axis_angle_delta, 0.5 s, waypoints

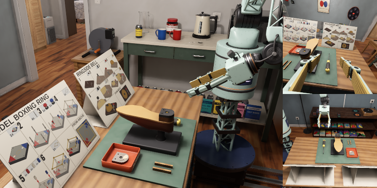R 576 -436 1036, -29 -79 -54, -94 34 0, 90. Base. Camera 1602 -733 1505, -90 5 -43, 6 100 1

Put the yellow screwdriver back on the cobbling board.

done
